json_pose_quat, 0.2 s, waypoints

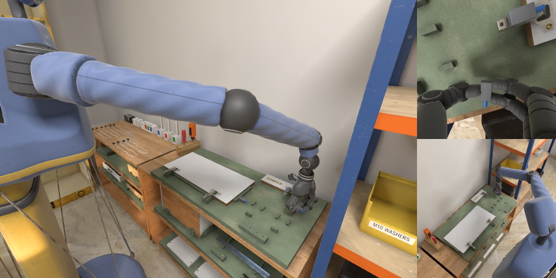R 888 -626 59, 1 -1 -100, 99 -17 1, 13, tips 0 -19 157, 15 16 159, -15 17 159. Base. Camera 134 -1008 751, 51 76 -40, 83 -56 -1
{"arm": {"position": [0.888, -0.626, 0.059], "rotation": [0.006, 0.765, 0.643, 0.001], "gripper": 0.013, "thumb": [0.000, -0.019, 0.157], "index": [0.015, 0.016, 0.159], "middle": [-0.015, 0.017, 0.159]}, "base": [0.000, 0.000, 0.000]}

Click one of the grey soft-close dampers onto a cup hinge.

{"arm": {"position": [0.860, -0.596, 0.106], "rotation": [0.086, 0.689, 0.718, 0.031], "gripper": 0.000, "thumb": [0.000, 0.003, 0.143], "index": [0.015, -0.004, 0.148], "middle": [-0.015, -0.003, 0.148]}, "base": [0.000, 0.000, 0.001]}
